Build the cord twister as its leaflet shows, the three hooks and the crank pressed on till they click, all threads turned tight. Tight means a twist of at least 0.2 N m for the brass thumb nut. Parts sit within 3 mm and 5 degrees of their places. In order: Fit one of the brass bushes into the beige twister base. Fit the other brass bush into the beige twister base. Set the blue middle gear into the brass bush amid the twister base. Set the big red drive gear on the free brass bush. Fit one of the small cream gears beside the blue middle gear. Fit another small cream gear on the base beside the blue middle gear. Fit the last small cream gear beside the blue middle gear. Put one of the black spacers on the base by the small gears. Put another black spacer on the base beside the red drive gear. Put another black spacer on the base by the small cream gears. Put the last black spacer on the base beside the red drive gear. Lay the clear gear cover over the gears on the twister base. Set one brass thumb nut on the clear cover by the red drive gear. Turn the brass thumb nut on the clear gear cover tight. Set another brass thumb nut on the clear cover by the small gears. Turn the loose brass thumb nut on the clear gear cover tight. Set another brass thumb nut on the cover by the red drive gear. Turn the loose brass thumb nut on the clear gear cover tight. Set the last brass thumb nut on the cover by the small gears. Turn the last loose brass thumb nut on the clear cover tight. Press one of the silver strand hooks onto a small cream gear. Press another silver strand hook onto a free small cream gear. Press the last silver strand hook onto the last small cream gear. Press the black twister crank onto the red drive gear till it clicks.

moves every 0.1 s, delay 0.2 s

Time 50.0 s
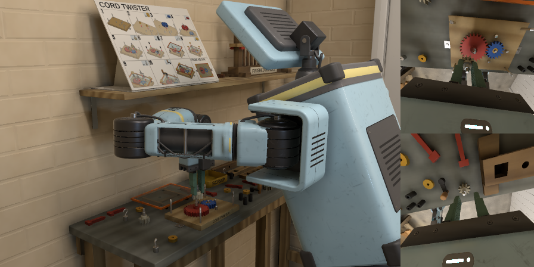C512 R567622627501600500562500578031e638555651 L499613557499600499575501567019e461552488

L521522515500503499500
L510520507
L503514502
L499512500
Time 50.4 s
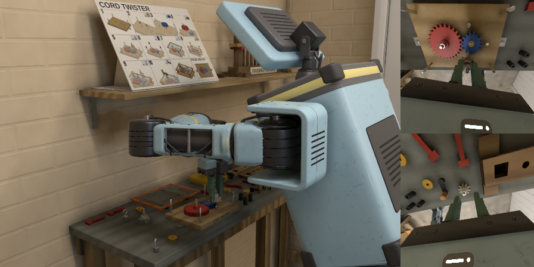C512 R567622627500600500562500578031e638556651 L511621566500600499578501562019e466557504

L499511499
hold
L500502500
hold
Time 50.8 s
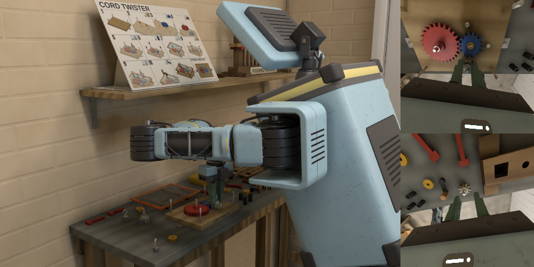C512 R567622627500600500562500578031e638555651 L511626566500600499578501562019e467560505

hold
L500504500
L500508500
L500506500
hold
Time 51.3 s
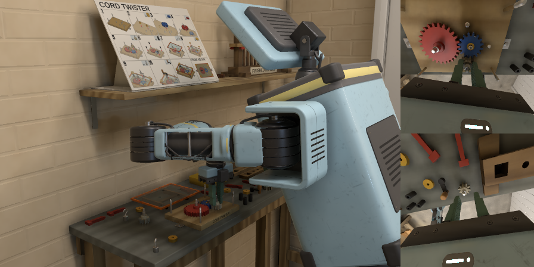C512 R567622627500600500562500578031e638555651 L511627566500600500578500562019e467561505

hold
L500501500500500500512
hold
hold
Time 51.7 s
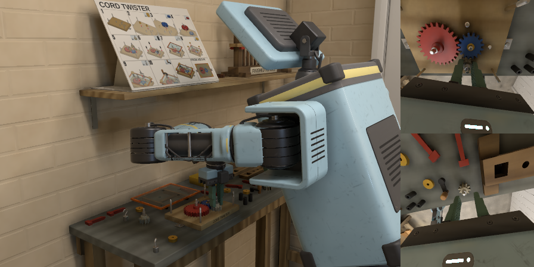C512 R567622627500600500562500578031e638555651 L511628566500600500578500562020e467561505

hold
R498507499 L499493500
R495519497 L499481500
R494524497 L496474500
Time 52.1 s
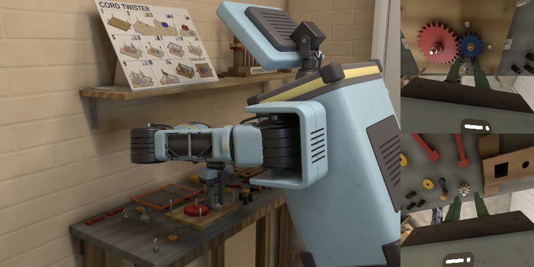C512 R567622627500600500562500578031e638556651 L511628566500600499578501562031e467562505

R497522499 L490474498500499500500
R499514500500500501469 L476479495500498500500
R500506500 L459488491500496500500e489489472
L447495489500494500500
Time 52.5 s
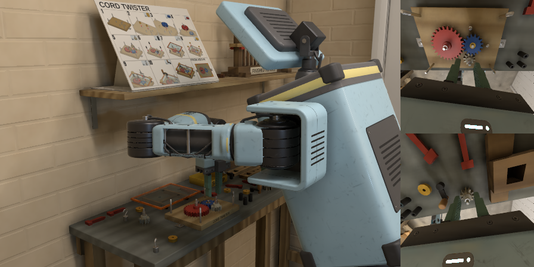C512 R565632626500600500562500578031e635559651 L508617566500600500578500563031e466557503

L442500488500493500500
L441502488500493500500
L441502488500493501500
L442504488500493501500e496499477
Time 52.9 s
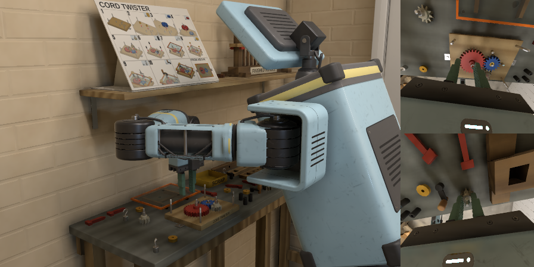C512 R565632626500600500562500578019e635559651 L485615560500600500571500570031e461554490

L443507488500493500500e498500482
L453511490500495500500e499504488
L469516493500497501500
L485516496
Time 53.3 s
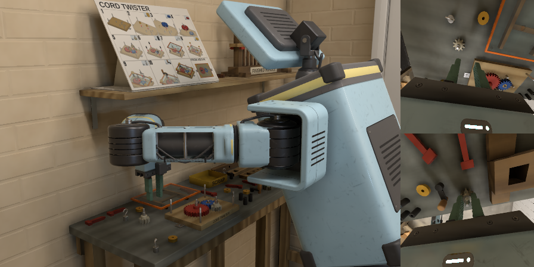C512 R565632626500600500562500578019e635559651 L459617554500600500564500577031e459555479

L495506500
L499501500
L500500500
hold
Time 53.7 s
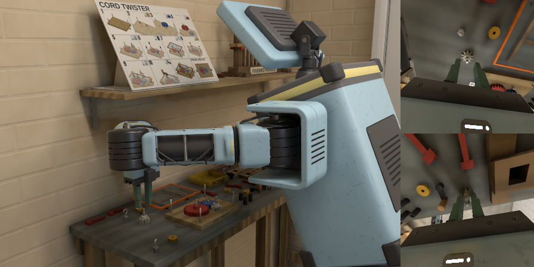C512 R565632626500600500562500578019e635559651 L453622553500600500563501578031e459557477

R500494500
R500483500
R497474497
R491470492500499500500
R482474484500497499500e475490504
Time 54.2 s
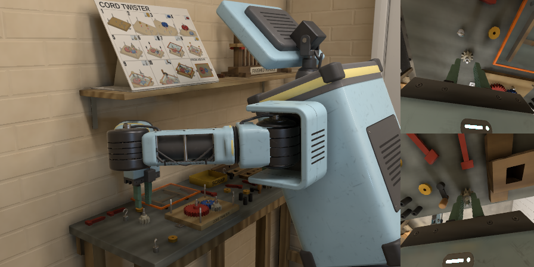C512 R565629626500600500562500578019e636558651 L453622553499600500563501578031e459557477

R471482476500495499500e459490505
R462489469500494500500
R458495465500493500500
R457498463500493500500
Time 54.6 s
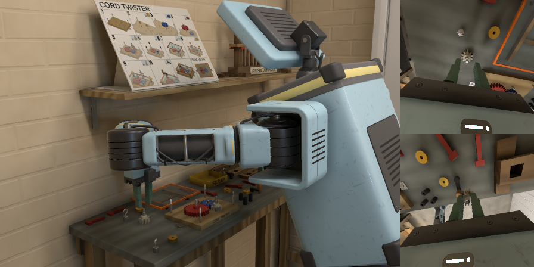C512 R557618620500600500559500581019e625554652 L454622553499600500563501578031e459557477

R457498463500492501500e441499489
R456498463500492501500e443498485
R457498463499492500500e445500480
R457500463499493500500e448502477
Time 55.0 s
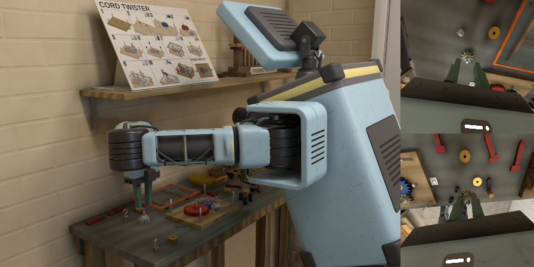C512 R539617604501600500550499587019e599554650 L453622553499600499563501578031e459557477

R458502464500494501500e452502474
R465508470500495501500
R475513479500496501500
R486517488
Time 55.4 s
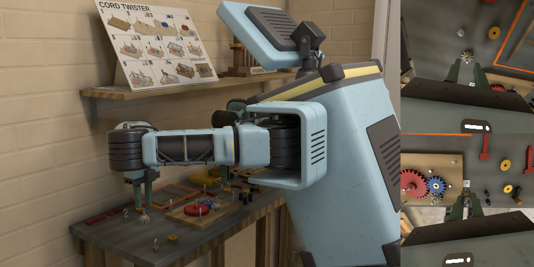C512 R520617588501600500540500592019e575554639 L453622553499600499563501578031e459557477

R494514496
R499511500
R501510501
R501508500
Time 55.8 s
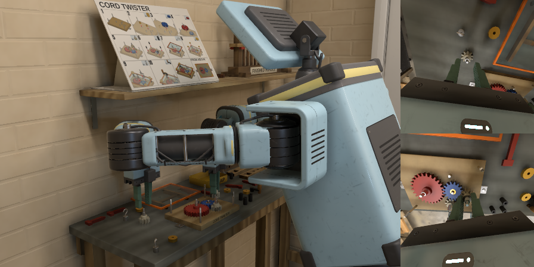C512 R512623581500600500537500593019e568558633 L453622553499600500563501578031e459557477

hold
R500505500
hold
hold
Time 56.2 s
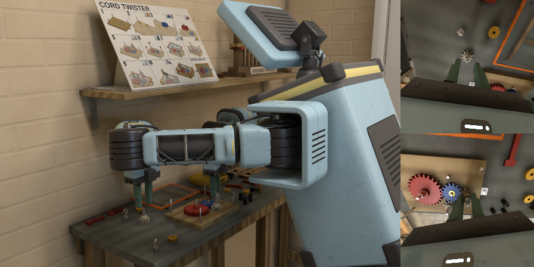C512 R513625581500600500537500593019e568559633 L454622553499600500563501578031e459557477

R500501500
R500498500
R500497500
R500498500500501500500
R500500500
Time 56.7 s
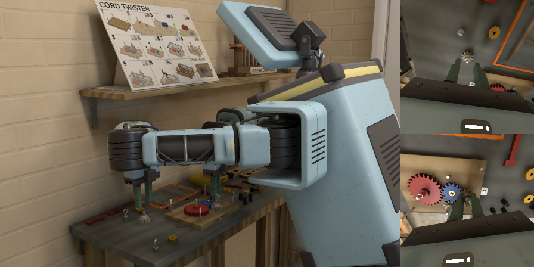C512 R513625581500600500537500593019e568559633 L453622553499600500563501578031e459557477

R500503501
R500504501
R500504500
hold
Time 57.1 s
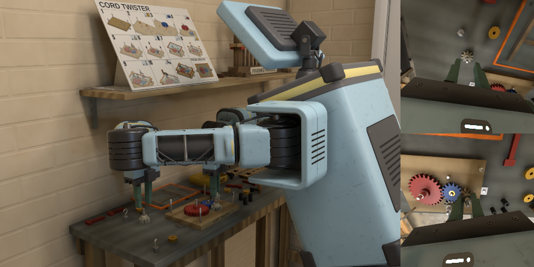C512 R512625581500600500538500593019e568559633 L453622553499600500563501578031e459557477

hold
R500503501500499500500
R499502502500498500500
R499502501500503500500
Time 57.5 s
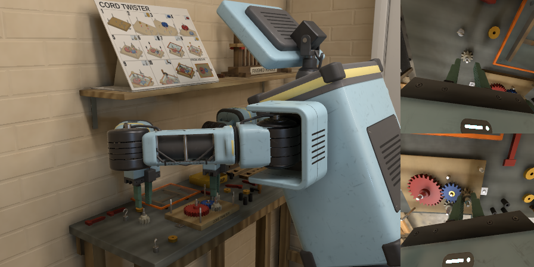C512 R512625581500600500537500593019e568559633 L454622553499600500563501578031e459557477

R498502500501508500500
R499502498501504500500
R500502498500498500500
R502502498500495500500
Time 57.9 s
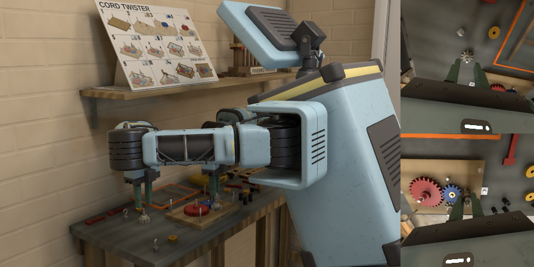C512 R512625581500600500542500591019e568559633 L454622553499600500563501578031e459557477

R503502498500495500500
R503502500500501500500
R503502502500506499500
R501502503
